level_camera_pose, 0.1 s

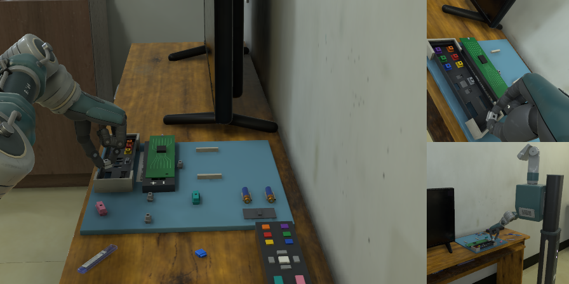R -189 448 983, 6 100 3, 85 -6 52, 1, tips 15 35 124, 16 59 125, 6 44 67, -10 41 60, -21 40 55. Base. Camera 516, 0 39 92, 100 1 0
R453612496506600503585494552001t500500500i500500500m500500500r500500500l500500500 B500500500

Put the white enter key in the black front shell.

R453612501504600505569494572000t500504499i500497499
